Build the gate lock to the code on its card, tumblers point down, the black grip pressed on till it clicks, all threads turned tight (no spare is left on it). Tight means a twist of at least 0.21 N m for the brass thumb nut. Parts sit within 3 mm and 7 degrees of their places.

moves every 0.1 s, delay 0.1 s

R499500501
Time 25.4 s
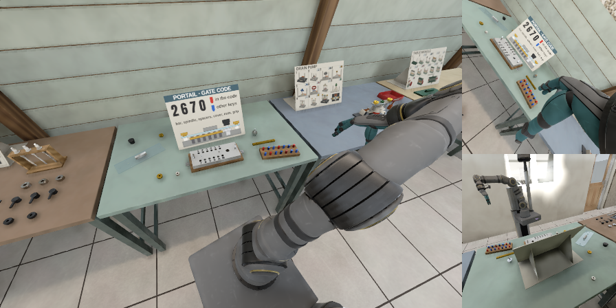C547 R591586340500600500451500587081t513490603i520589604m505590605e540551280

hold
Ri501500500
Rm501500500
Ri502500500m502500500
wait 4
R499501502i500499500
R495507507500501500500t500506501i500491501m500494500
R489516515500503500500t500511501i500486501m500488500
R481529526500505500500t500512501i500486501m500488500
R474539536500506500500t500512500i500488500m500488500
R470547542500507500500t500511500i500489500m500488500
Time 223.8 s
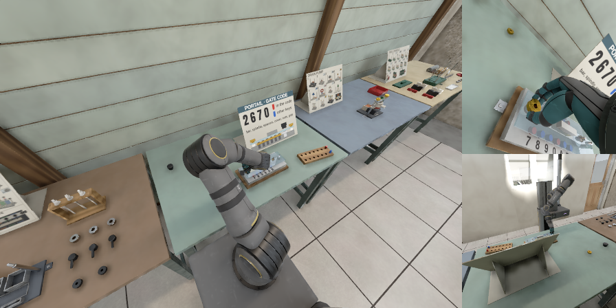C548 R520672379500600499480501598021t512522604i521555605m505555605e484575315

R500500500500554500500
R501501500499562500500
R501501500500566499500t503517495i498493498
R501500501501567499500
R500498502501567498500
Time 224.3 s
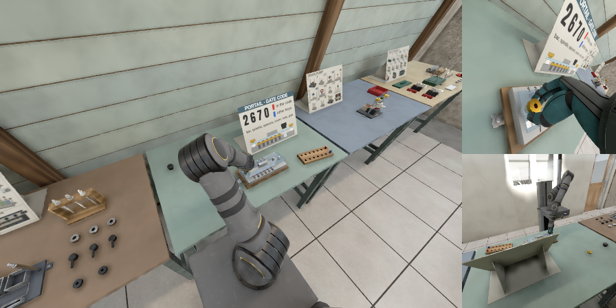C547 R521673379499600499556501583020t511521604i520555605m505553605e489566310

R500498501500567499500
R499499501499568500500t505518496m500495498
R499499500499568501500
R499500501500568501500
R499500501500568500500
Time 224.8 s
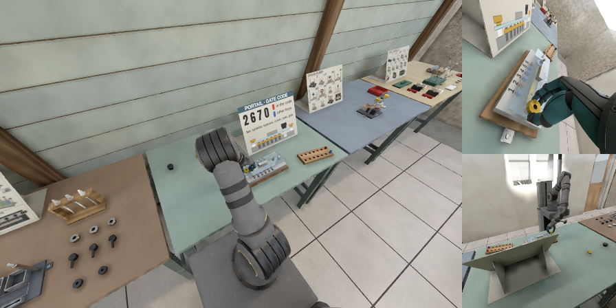C547 R521672379500600500600500507020t510521604i520554605m505553605e492571318

R500500502500568500500
R500500502499568500500t507518495m499493497e515537534
R501500502500568501500
R501500502500567501500
R502500502500567500500
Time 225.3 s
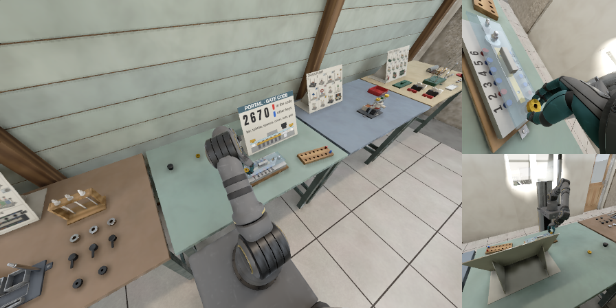C548 R520672378500600500567500426020t512522604i520555605m504554605e497584330

R502500502500566500500
R503500502499560500500
R503500502500550501500
R503500502500534501500
hold
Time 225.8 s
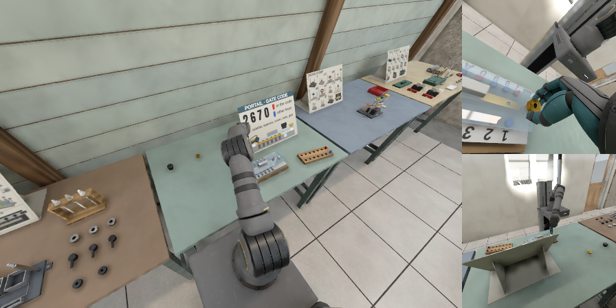C548 R520672379500600500498500400020t512522604i520556605m504554605e506591336

hold
hold
hold
R505499501t503512497i499493498m501495498
R506499500500498500500t501504499i500498499m500498499
R506499500500491500500t500499500i500501500m500501500
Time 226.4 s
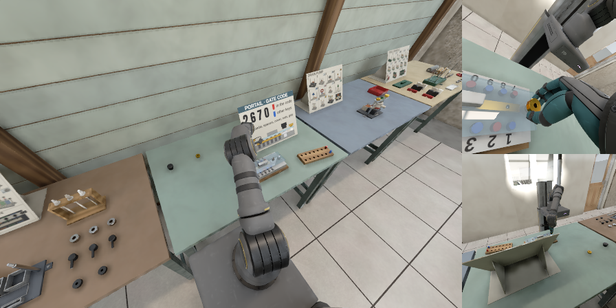C548 R520672379499600500491499400021t512522604i520556605m505555605e508591336

R506499500500482500500t500499500i500501500
R504500501501469500500t501499500i500502500m500501500
R502500501501456500500t501498500i500503500m500501500
R501500501501443500500t501495500i500506500m500506500
R501499500500433499500t501495500m500507499
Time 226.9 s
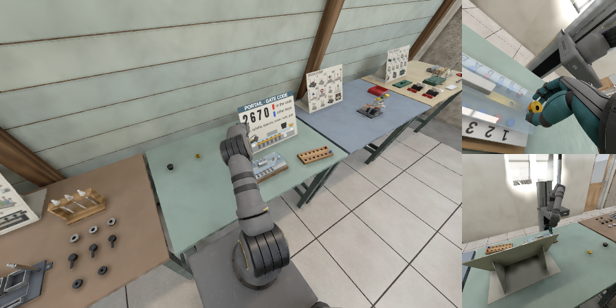C548 R521672379499600500532500405028t512518605i520560605m504558606e502589334

R500499500500427499500t500497500m501506500
R500499500500424499500m501502500
R500499501500423500500
R500499500500423500500
R499499500500423500500
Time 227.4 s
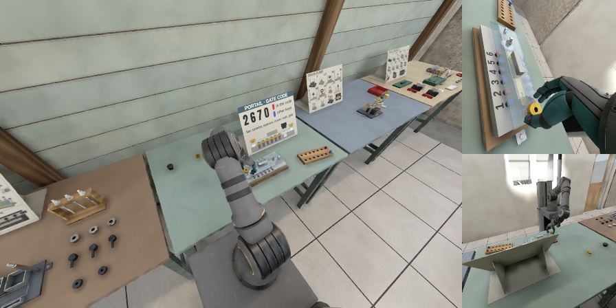C548 R522672379500600500597500475036t513515605i520563605m505563605e492576322

R499500500500422500500
R499500500500422500500
R499501500500422500500t500502500
R499502498500423501500
R499502497499423501500
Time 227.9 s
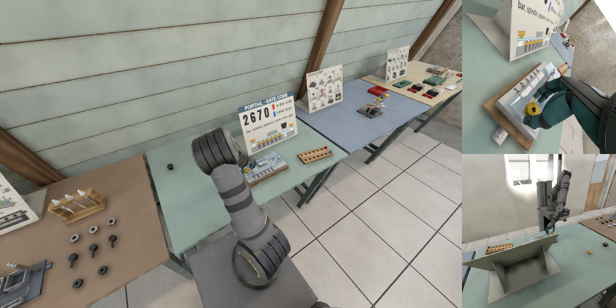C547 R522672380501600500570499571037t513513605i520563605m505563605e490566311

R498500496499424501500t499504499
R498498497499423501500
R499496499501423501500t499500500e502526530
R501498500501423501500t500499500e519524540
R502499500501423501500
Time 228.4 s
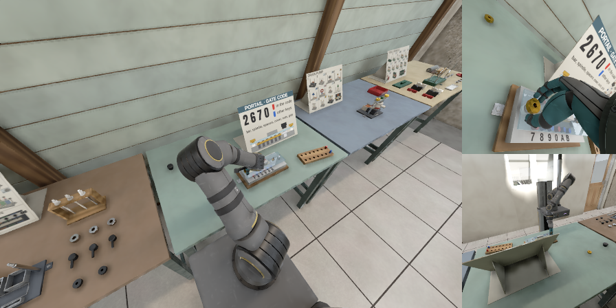C547 R521672379501600499476501597035t512516604i520563605m505563605e484575316

R501499500500423502500
R502499499500423502500e534528540
R502499499499423502500
R502500499499423501500
R502500499499423501500
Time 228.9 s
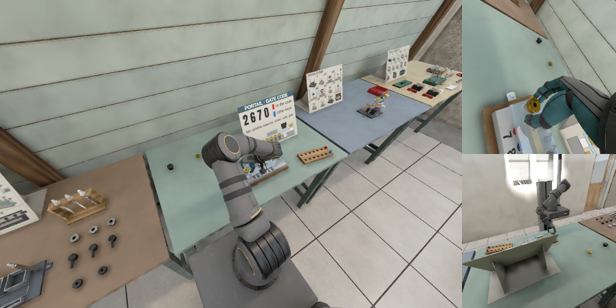C548 R521672379501600500404501529035t512516604i520563605m505563605e496586330

R501500499499424501500
R501500500499424501500e512534516
R501500500499424501500
R501500500500424501500
R500500500500424501500
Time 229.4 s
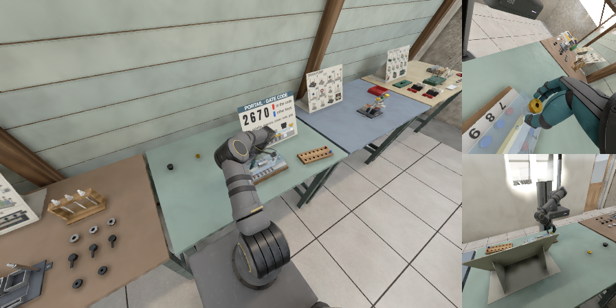C548 R521672379500600500426500432035t512516604i520563605m505563605e500598336

R500499500500424500500
R499500501500424500500
R499499501500426500500
R499499501500435500500
R500499500500447500500
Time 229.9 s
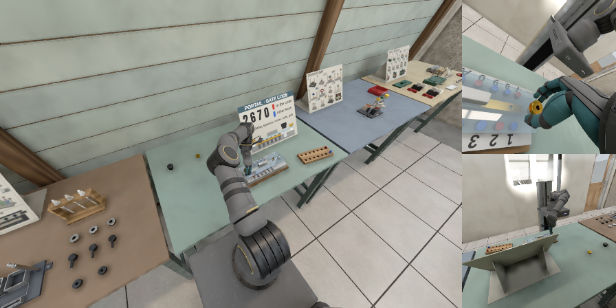C548 R521672379499600500517500401035t512516604i520563605m505563605e491601334

R500499500500465499500
hold
hold
hold
R501500500500500500500
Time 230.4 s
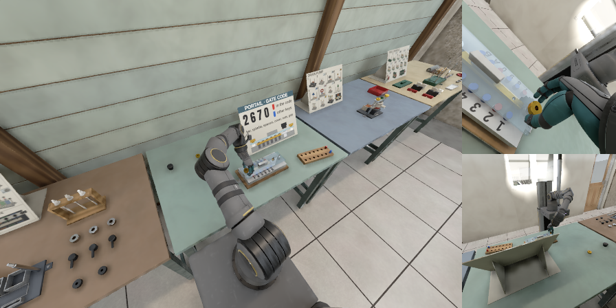C548 R521672379500600500546500411035t512516604i520563605m505563605e485600330

hold
hold
R499500499500501500500t500504500i500495500m500495500
R498500499
R498500499500502500500t500504500i500495500m500495500
R499500500500503500500t500504500i500495500m500495500
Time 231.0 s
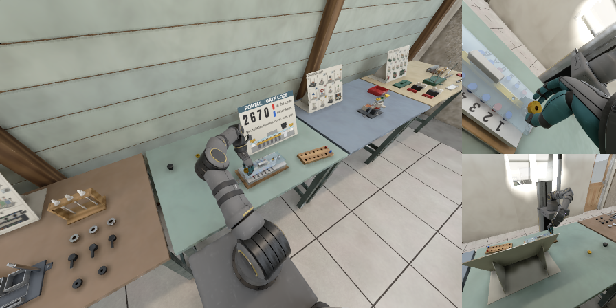C548 R521672379500600500545500411027t513519604i520559605m505559605e485600330

R500500500500510500500t500499500i500495500m500495500
R500500500500518500500i500495500m500495500
R500500500500531500500i500495500m500500499
R500500500500543500500i500498500m500499499
R500500501500557500500t501507499i499497499m500496498
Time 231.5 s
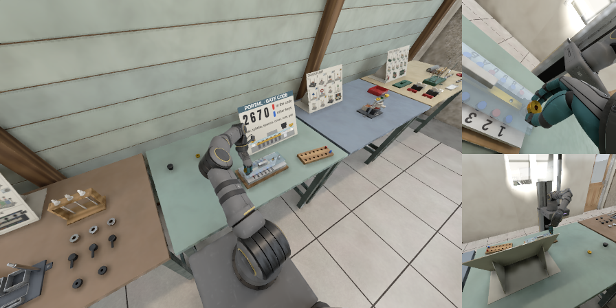C547 R521672379500600500519500402025t513518604i521553606m505557605e490601333

R500500501500566500500t501513498i499495498m500492498
R500500501500573501500t501517496i498493497m499490497
R500499501500575501500
R500499501500576501500i498492497m499489496
R499499501500576501500e503477495
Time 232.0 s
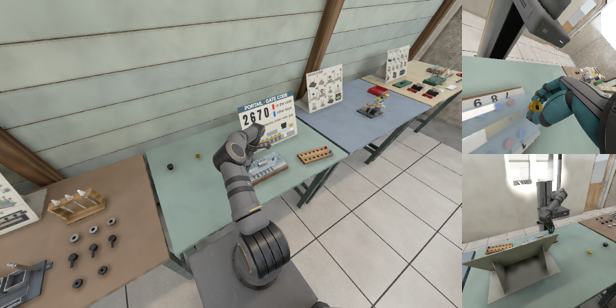C547 R521672378500600500433500426020t513523604i520554605m505556606e500598337

R500499502500577500500i499491498
R500499502500577500500
R501499502500577500500
R501500502500577500500e479468477
R502500502500577499500
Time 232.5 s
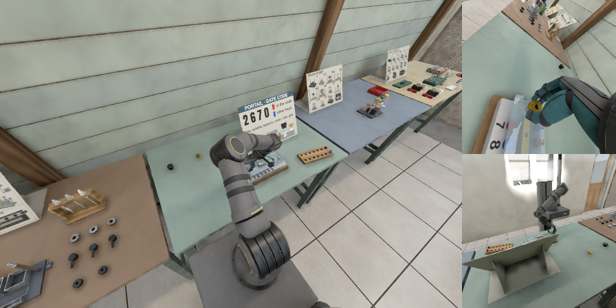C547 R520672379499600500402499519020t515522604i521553606m505555605e497587332

R502500502500577499500t498513496i498491497
R503500501500577499500e468472463
R503500501500577499500
R504500500500577499500e466479456
R504500499500577499500t496515496i498493498m500492497e472481456
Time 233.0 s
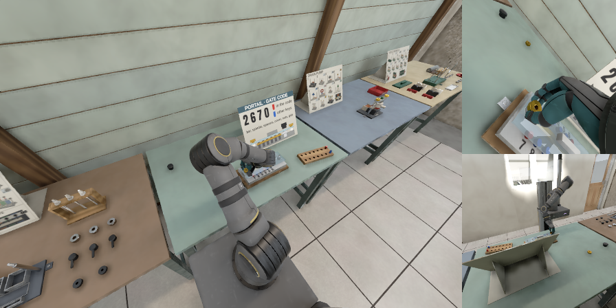C547 R520672379499600499466500594020t515521604i521552605m505554605e485577318

R504500498499578499500e485478462
R504502498499578499500e515468477
R505500499500577498500e541465496
R505498499501576497500e545476510
R504497499500576497500
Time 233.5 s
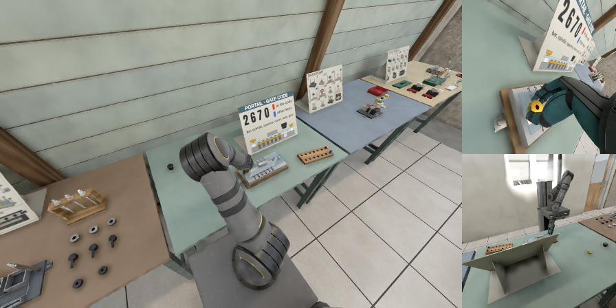C547 R520673380499600501563500578020t513520604i520552605m505554605e490566310

R503498497499577499500
R502499496498577500500
R501500496498577501500i499496498
R500500496498577501500
R500500497498576500500t501518495
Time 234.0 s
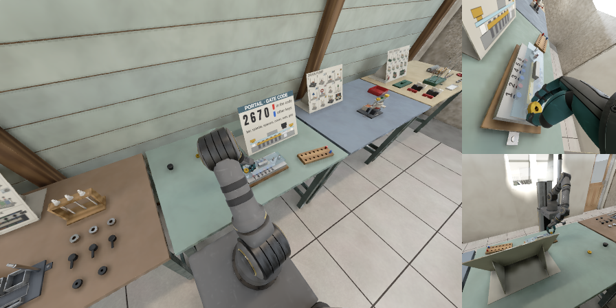C548 R521672379500600501599500486020t511519604i520551605m505553605e493574321

R499500497498576500500
R499499498498576500500e525538533
R499499498499576501500
R499499499499574501500
R499499499500565501500t501513497i499495499m500492497
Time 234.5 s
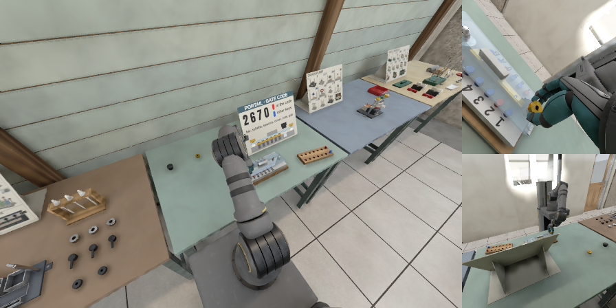C548 R521672379500600500539500408020t511521604i520552605m505555605e501588333

R499499500499553500500t500510498i499496499m500493497
R499499500500534500500m500492497
Rt500511498
Rt501513497i499494499m500491497
Rt501514496i499493498m500490496
